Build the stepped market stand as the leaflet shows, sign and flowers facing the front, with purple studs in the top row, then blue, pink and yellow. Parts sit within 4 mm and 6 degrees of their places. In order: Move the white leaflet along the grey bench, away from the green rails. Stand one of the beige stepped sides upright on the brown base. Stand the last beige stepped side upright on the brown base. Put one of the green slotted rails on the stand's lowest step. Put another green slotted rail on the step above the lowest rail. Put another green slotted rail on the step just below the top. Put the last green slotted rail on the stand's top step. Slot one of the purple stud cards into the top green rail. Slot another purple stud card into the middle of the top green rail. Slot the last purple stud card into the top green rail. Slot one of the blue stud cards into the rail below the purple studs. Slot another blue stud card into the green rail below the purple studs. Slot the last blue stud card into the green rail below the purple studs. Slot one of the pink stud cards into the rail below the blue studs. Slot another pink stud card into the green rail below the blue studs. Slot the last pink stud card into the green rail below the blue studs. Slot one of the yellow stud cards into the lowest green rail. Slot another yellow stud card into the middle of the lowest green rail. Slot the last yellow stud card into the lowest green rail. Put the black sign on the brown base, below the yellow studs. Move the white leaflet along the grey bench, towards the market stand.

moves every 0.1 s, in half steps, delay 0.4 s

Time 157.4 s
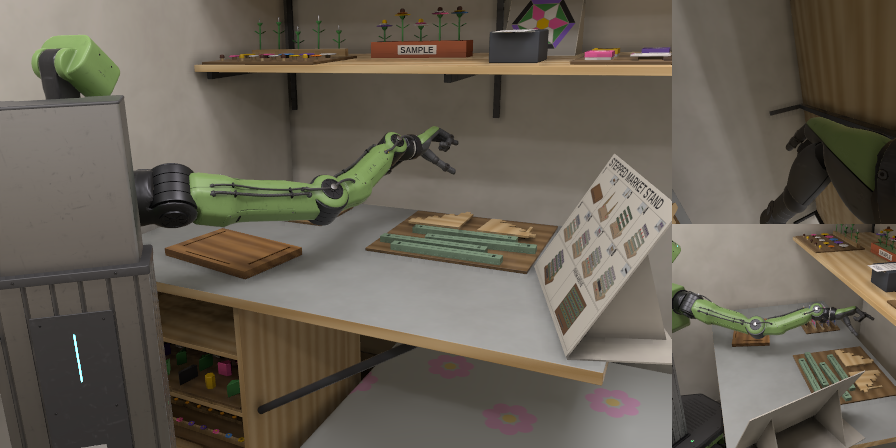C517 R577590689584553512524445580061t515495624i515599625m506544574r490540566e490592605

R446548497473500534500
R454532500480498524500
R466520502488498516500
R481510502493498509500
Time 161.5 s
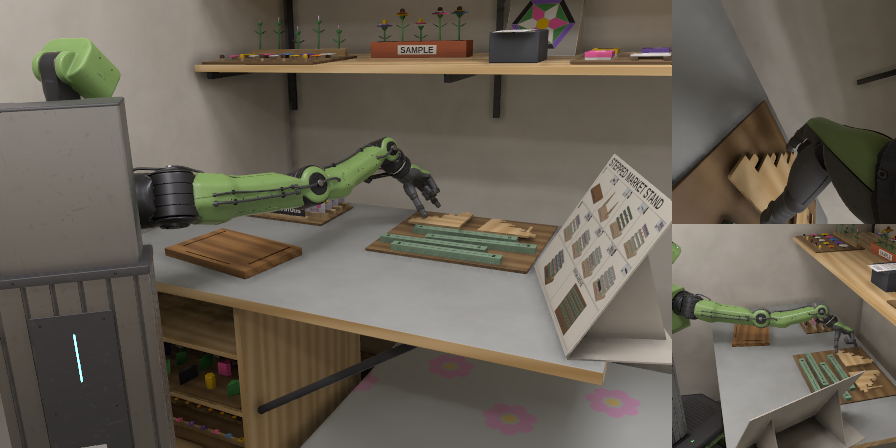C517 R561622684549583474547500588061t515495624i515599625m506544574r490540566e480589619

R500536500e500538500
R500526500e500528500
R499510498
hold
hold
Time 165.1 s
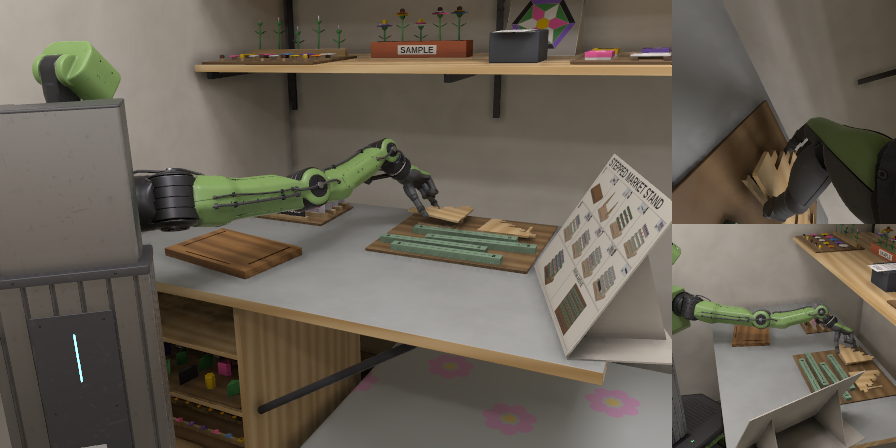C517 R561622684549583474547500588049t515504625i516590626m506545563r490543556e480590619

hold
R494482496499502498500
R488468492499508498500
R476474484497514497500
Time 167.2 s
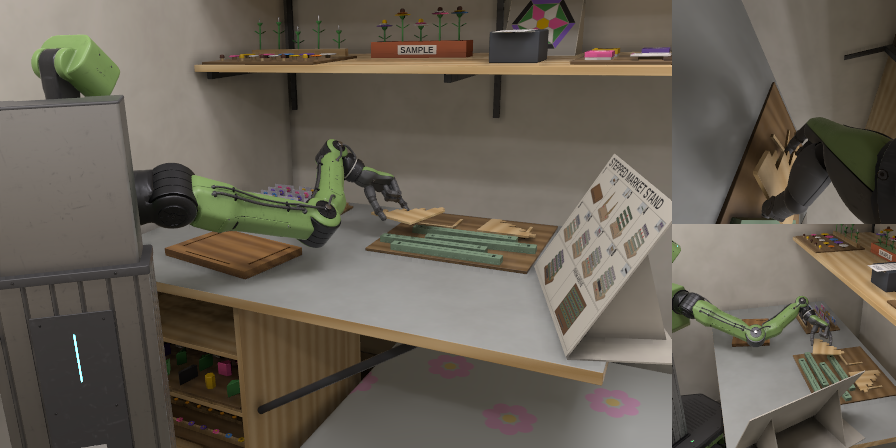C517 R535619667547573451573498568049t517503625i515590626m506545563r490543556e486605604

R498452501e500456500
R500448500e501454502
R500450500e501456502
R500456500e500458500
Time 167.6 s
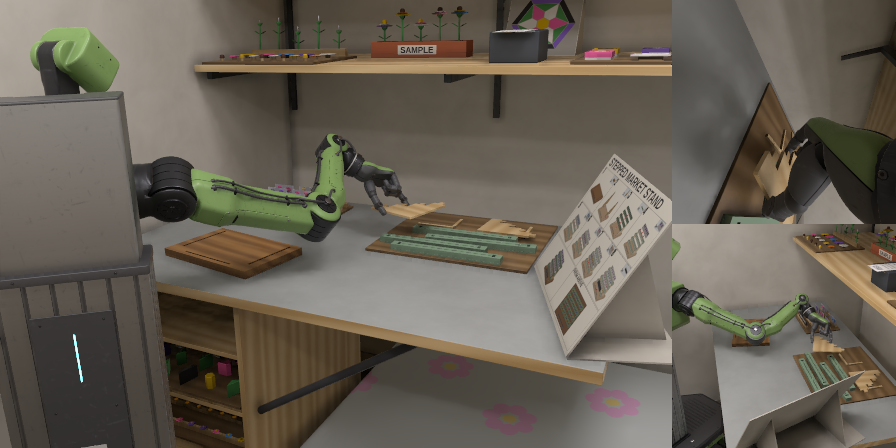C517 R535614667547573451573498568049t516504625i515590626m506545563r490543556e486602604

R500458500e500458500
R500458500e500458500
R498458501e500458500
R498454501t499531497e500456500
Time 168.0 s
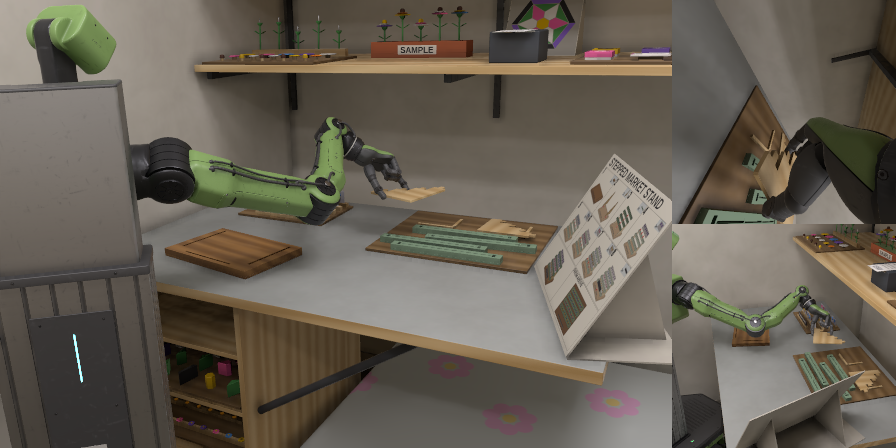C517 R535603667547573451573498568049t516504625i515590626m506545563r490543556e486592605

R500454500e500456500
R500456500e500458500
R500456500e500458500
R498456501e500458500
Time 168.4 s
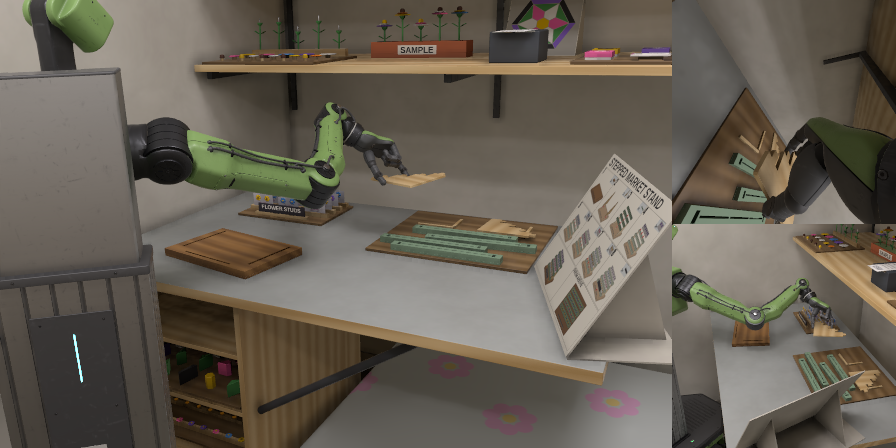C517 R535594667547573451573498568049t516504625i515590626m506545563r490543556e486583605

R498454501e500456500
R499456498e500458500
R500458500e500460500
R500464500e499462498
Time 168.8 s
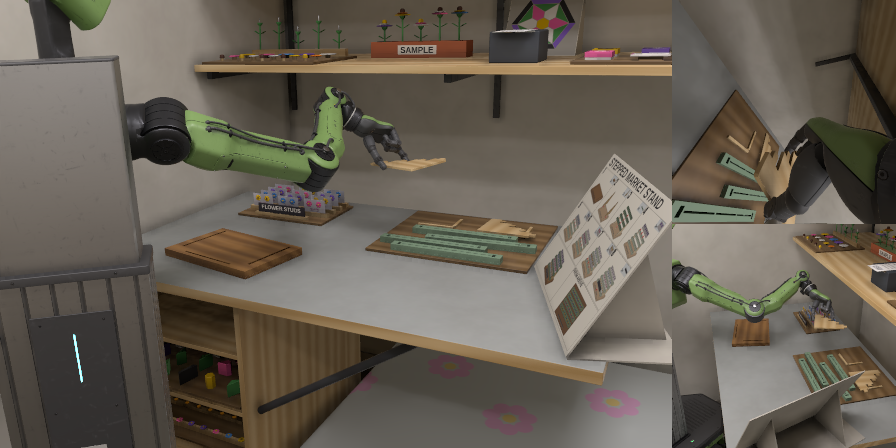C517 R535584667547573451573498568049t514504624i515590626m506545563r490543556e486573605

R500470500e499464498
R498482501e499476498
hold
hold
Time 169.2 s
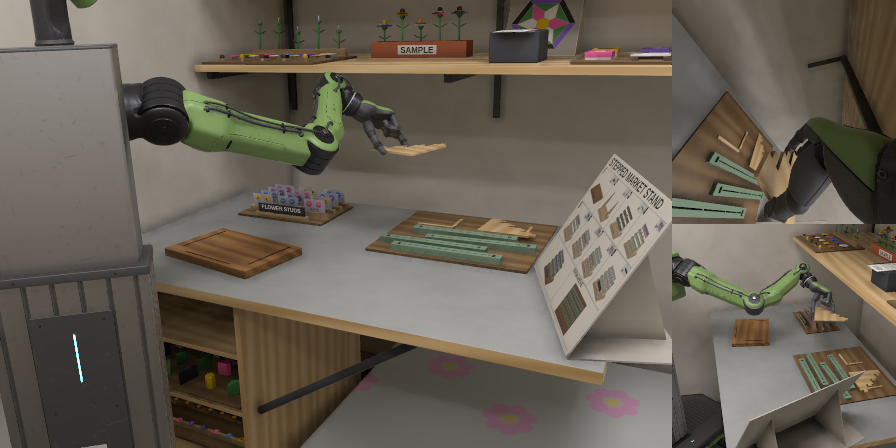C517 R535575667547573451573498568049t514504624i515590626m506545563r490543556e486563605

R500498500
hold
R499496498t502531497
R497500497498500501500
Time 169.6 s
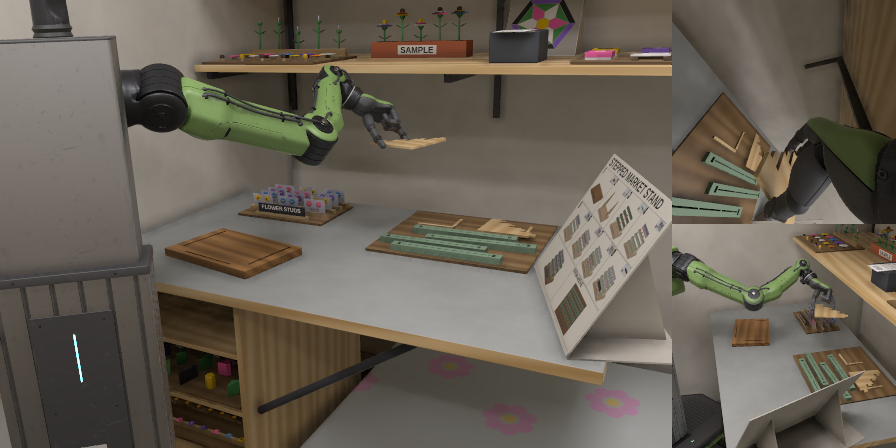C517 R535572667547573451573498568049t514504624i515590626m506545563r490543556e486558604

R484514498498502505500
R470530500496506511500
R454544500496508515500
R444554496496510515500
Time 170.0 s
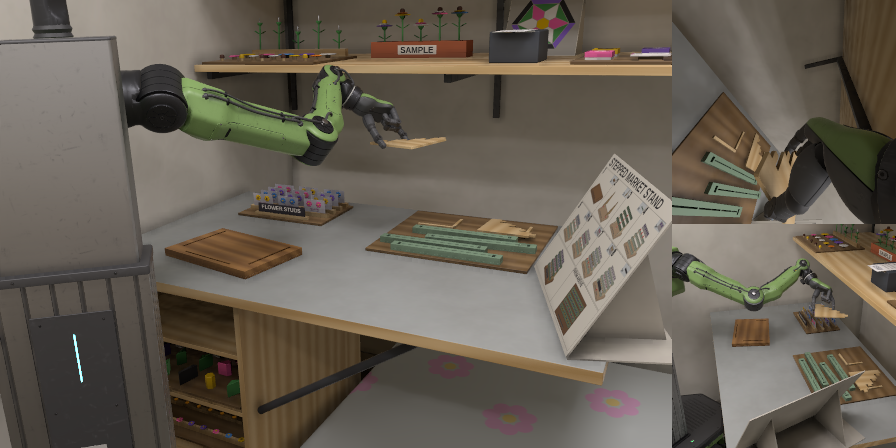C517 R535572667547573451573498568049t514504624i515590626m506545563r490543556e486558604

R439568490494510511500
R441580480495508504500
R450588471498506496500
R462586462500502491500
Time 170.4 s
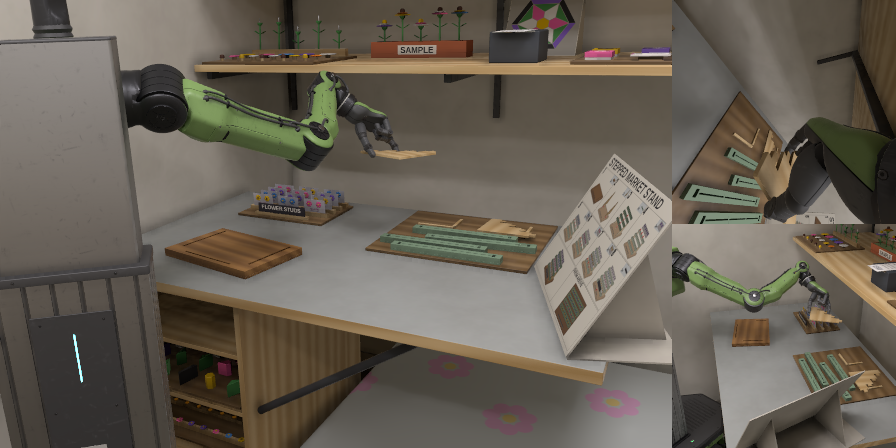C517 R527580667539576447576507565049t514504625i515590626m506545563r490543556e483561606

R474570461501498488500
R486552467502498490500
R490534478504498494500
R494520487503498497500
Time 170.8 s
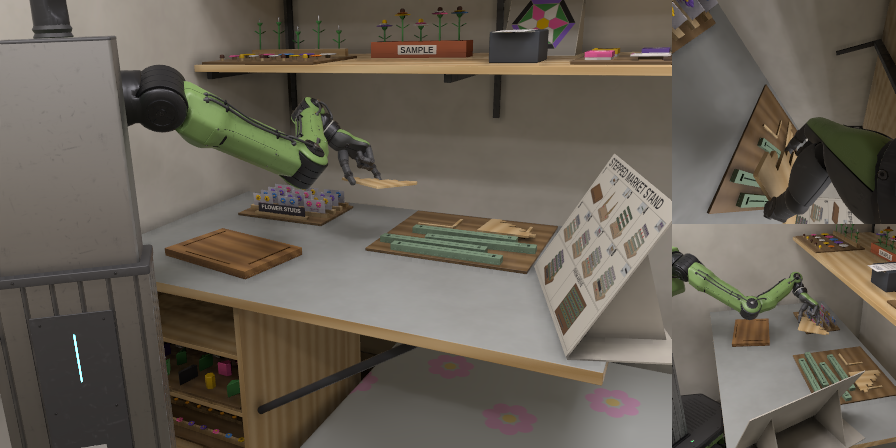C517 R515598662535575443579509560049t514504625i515590626m506545563r490543556e480571603

hold
hold
hold
hold
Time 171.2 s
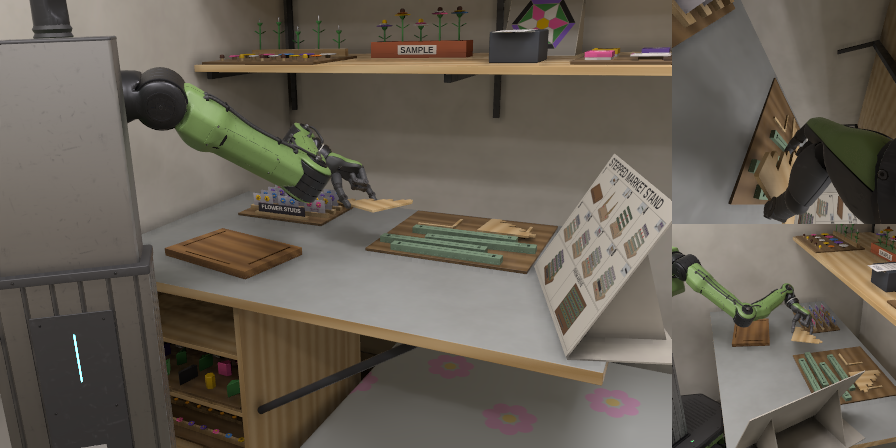C517 R512608655541573446578502562049t514504625i515590626m506545563r490543556e482576593

Rt503531497 B499500499
B495500492
R499500498 B488500480
R502498495500500500500 B481500469
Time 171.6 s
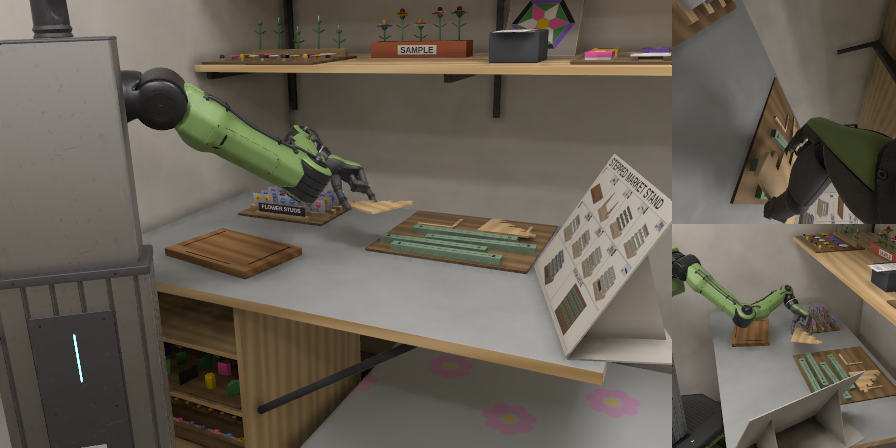C517 R512608655541573446578502562049t514504625i515590626m506545563r490543556e482576592

B473501460
B467501452
B463501445
R499498498 B460501439
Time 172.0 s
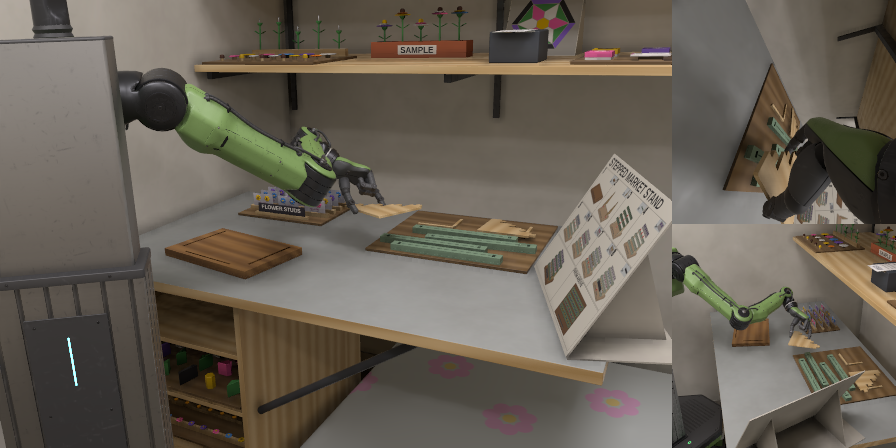C517 R519609644538573443582502558049t516504625i515590626m506545563r490543556e485576586

R499500498 B458502433
B459502431
B461501434
R499498501 B463501440
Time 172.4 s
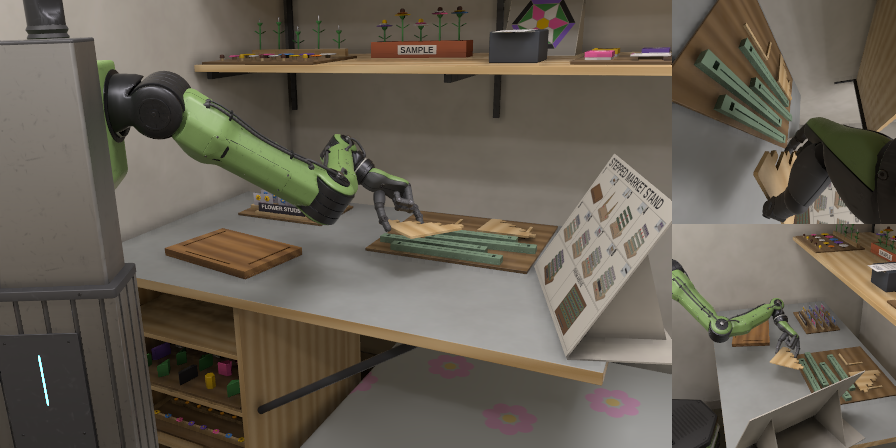C517 R538609603528573438591502542049t516504625i515590626m506545563r490543556e493576554

B468501446
B474500455
Rt500531497 B481500468
B489499480
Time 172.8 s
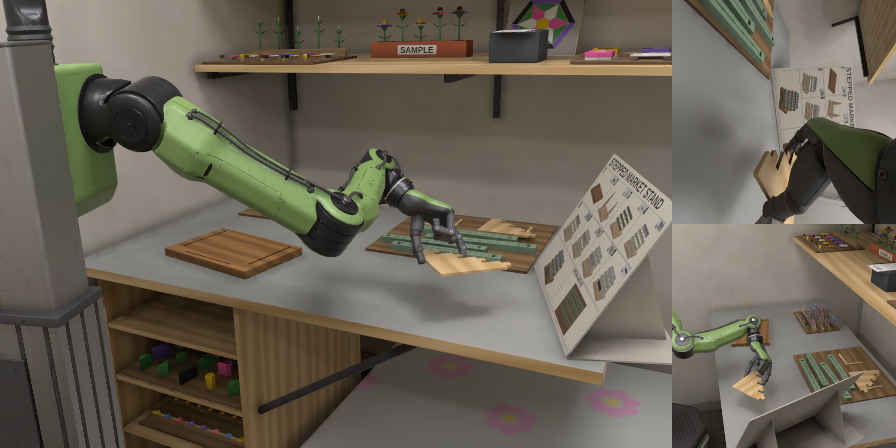C517 R551609549514573433597502522049t516504625i515590626m506545563r490543556e496576511

R498498506 B495499492
B494499507
B485499524
R497498498 B475498542
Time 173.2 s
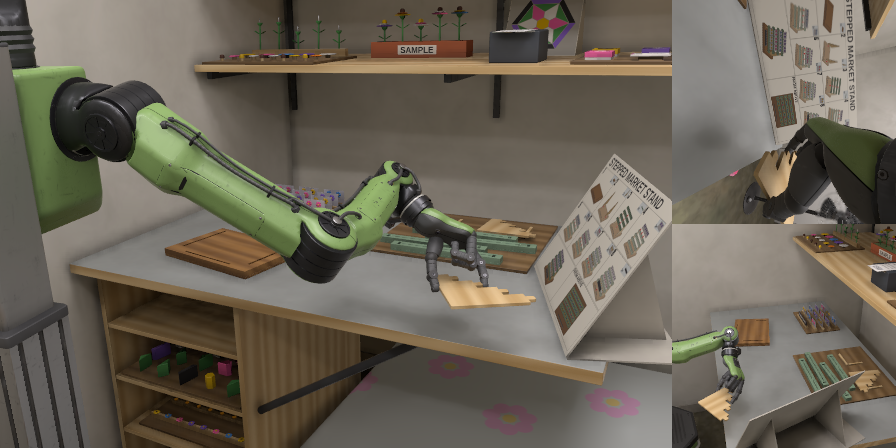C517 R552609517505573432599502510049t515504625i515590626m506545563r490543556e493576483

R495496497 B468498556
B464497563
R499500502500498500500 B462497565
B464497561
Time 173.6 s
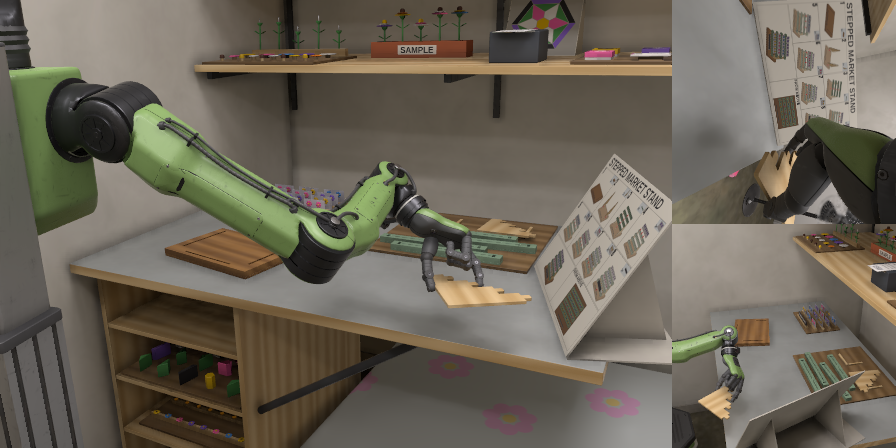C517 R550609521508573432599502514049t515504625i515590626m506545563r490543556e492576482

B470498551
B477498538
R501500502 B487499521
B497499509
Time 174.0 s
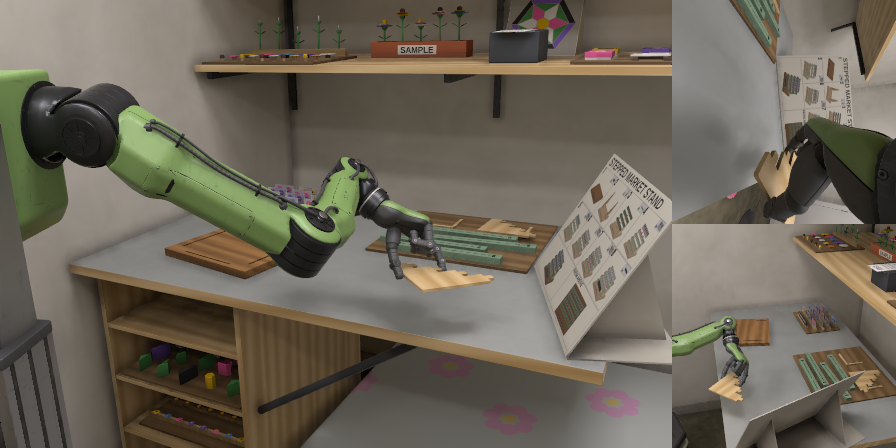C517 R535609538522573435594502534049t515504625i515590626m506545563r490543556e487577488

R503502500500502500500 B507499510
B515499524
R499500506 B523500540
B529501554
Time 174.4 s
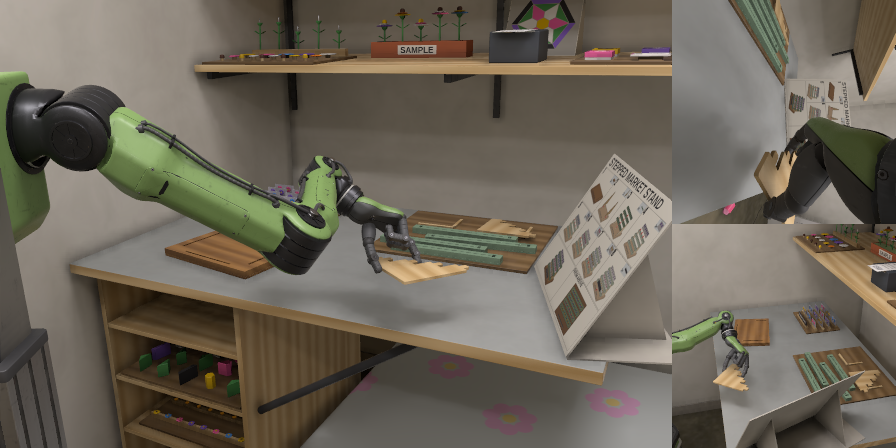C517 R527608545528573438590502543049t515504625i515590626m506545563r490543556e483577492

R496498505 B535501564
B539502570
B542502576
R496500502499498498500 B543503578
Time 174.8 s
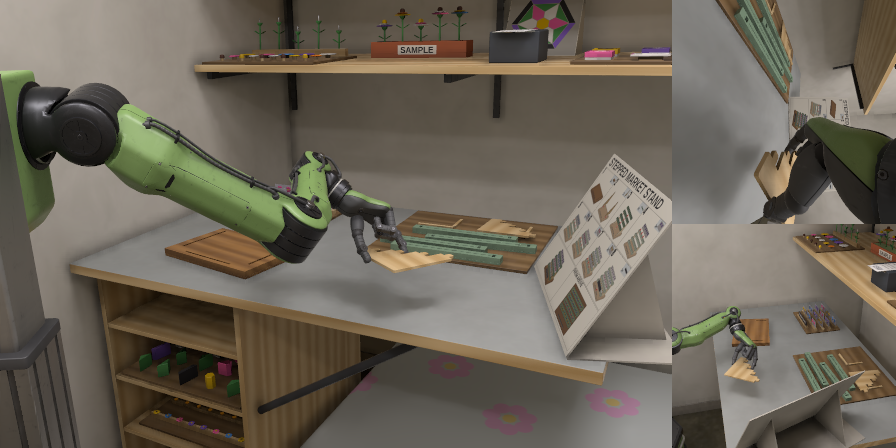C517 R520609565532574440587502549049t515504625i515590626m506545563r490543556e481576504

B543503578
R497498499 B541503573
B537502566
B531502557
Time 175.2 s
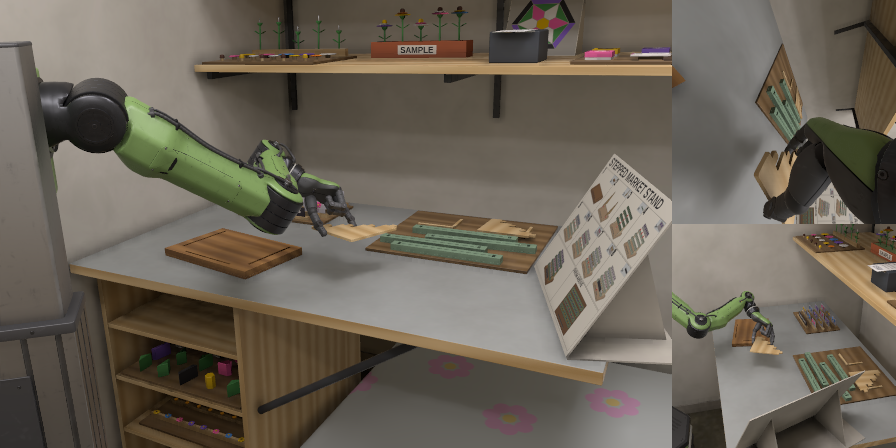C517 R494609611544573448575502566049t515504625i515590626m506545563r490543556e469577542

R502498498 B525501546
B519501532
B510501518
R504500498
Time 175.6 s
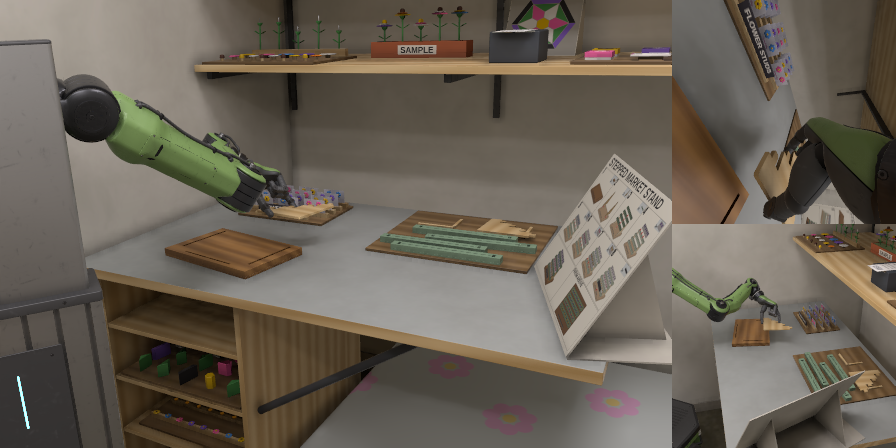C517 R459609650554573459559502581049t515504625i515590626m506545563r490543556e448577578

R506498496500502500500
hold
R498500500
hold
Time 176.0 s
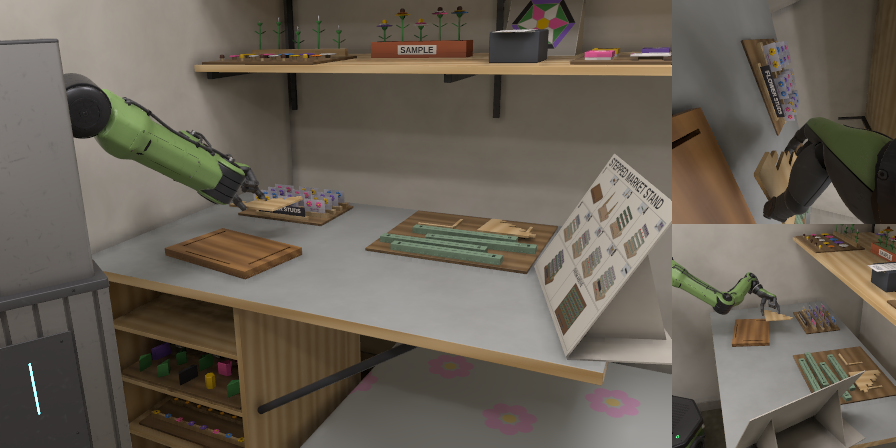C517 R442609664558573464552502586049t515504625i515590626m506545563r490543556e436576594

hold
hold
R495494492502502500500 B500500500
R491494483502504498500
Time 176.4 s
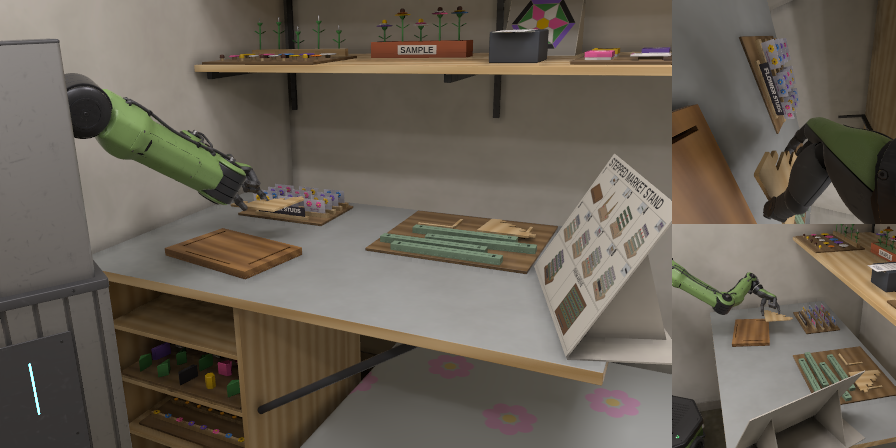C517 R443609663557573463553502585049t515504625i515590626m506545563r490543556e436576594

R485522463504506500500
R484550449506510502500
R486556445506510502500
R489546453504508502500
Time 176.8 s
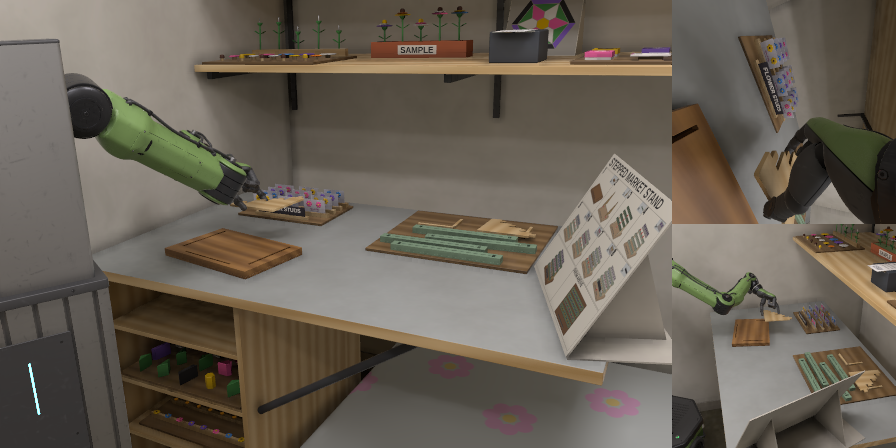C517 R443608662557573463554501584049t515504625i515590626m506545563r490543556e436576594

R492534472502506502500
R497524490498506504500
R498514498
hold
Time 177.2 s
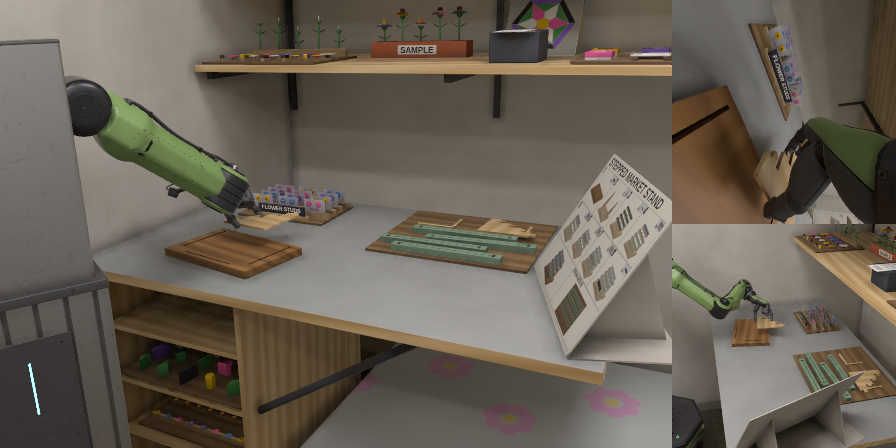C517 R439618652554575462559498581049t515504625i515590626m506545563r490543556e438580588

hold
hold
hold
hold
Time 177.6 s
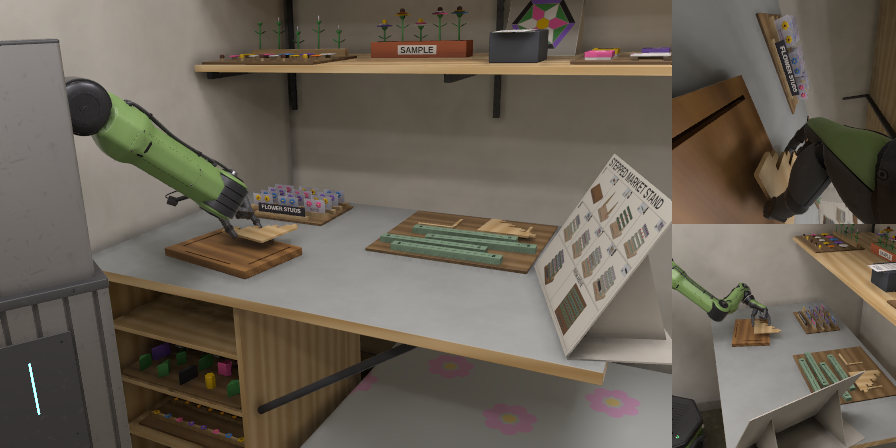C517 R439622649552576460561499579049t515504625i515590626m506545563r490543556e438582586

R500498500
hold
R500498500
hold
hold
R500496500
R500494500
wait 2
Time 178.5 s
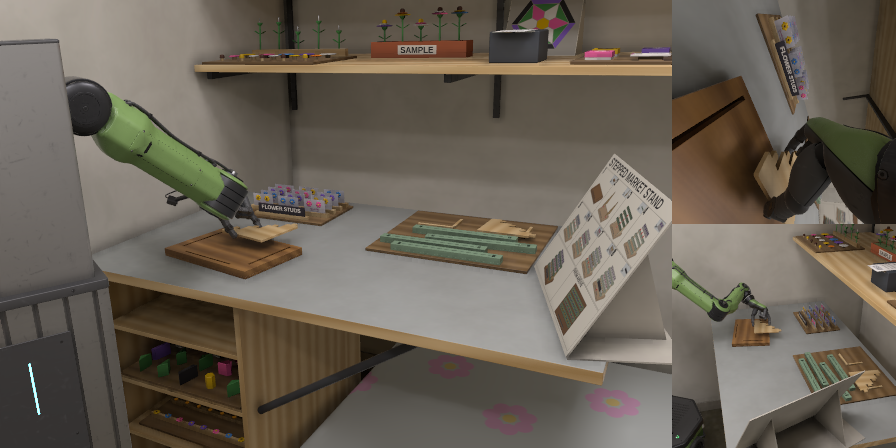C517 R439622649552576460561499579049t515504625i515590626m506545563r490543556e437582586

R500500500498500500500
hold
hold
hold
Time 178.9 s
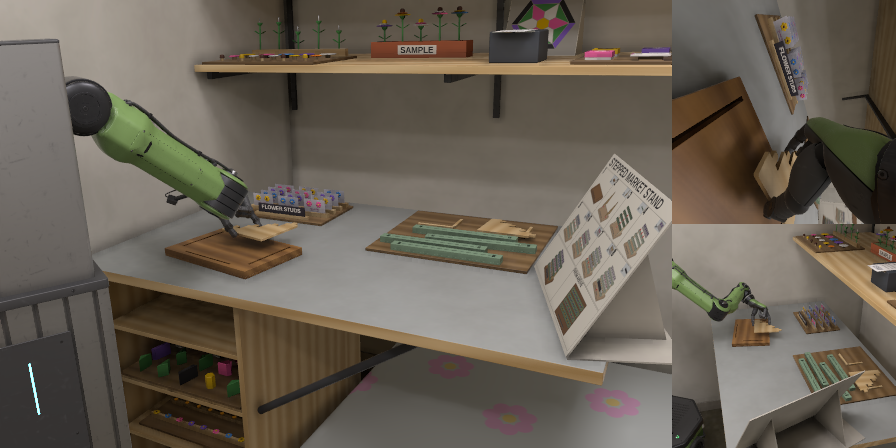C517 R439621649552576460561499579049t515504625i515590626m506545563r490543556e437582586

R500508498e502508498
R500522498e502522498
R500530500e502532500
R498524500e502526500
Re502512500
